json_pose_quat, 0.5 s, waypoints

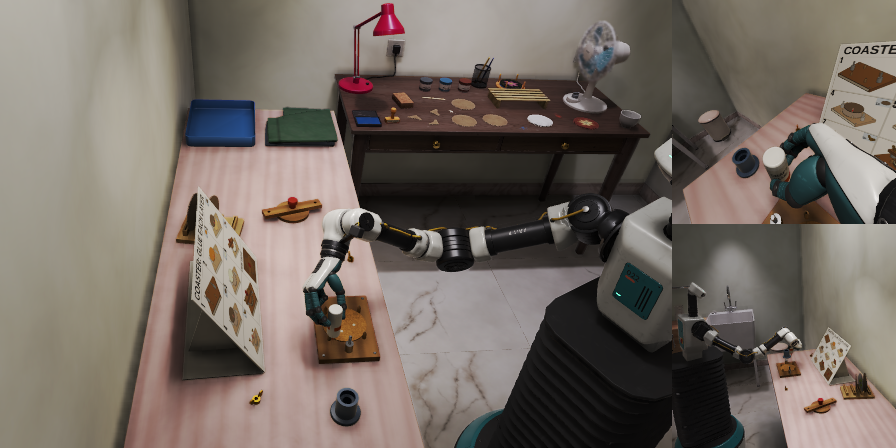R 628 -359 143, -2 70 -71, 100 0 -2, 26, tips 15 25 124, 24 66 126, 6 65 126, -10 43 56, -22 42 51. Base. Camera 1144 349 1079, -46 -65 -61, -85 52 8
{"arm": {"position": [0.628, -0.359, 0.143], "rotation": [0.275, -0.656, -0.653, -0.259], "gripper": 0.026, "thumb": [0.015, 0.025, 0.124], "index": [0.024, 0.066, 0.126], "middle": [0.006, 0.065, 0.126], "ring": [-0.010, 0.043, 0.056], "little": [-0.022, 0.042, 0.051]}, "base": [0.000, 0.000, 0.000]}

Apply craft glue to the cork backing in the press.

{"arm": {"position": [0.662, -0.257, 0.135], "rotation": [0.250, -0.703, -0.597, -0.295], "gripper": 0.011, "thumb": [0.017, 0.039, 0.120], "index": [0.023, 0.061, 0.124], "middle": [0.006, 0.058, 0.123], "ring": [-0.011, 0.042, 0.056]}}
